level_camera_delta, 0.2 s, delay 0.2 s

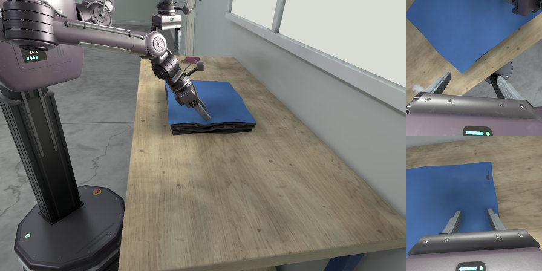R 34 388 786, 64 76 10, 15 0 -99, 60. L -125 231 1012, 0 100 0, -57 0 -82, 110. Camera 442, 4 52 85, 100 -7 0

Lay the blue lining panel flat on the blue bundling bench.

R500500500500500500500 L501500500
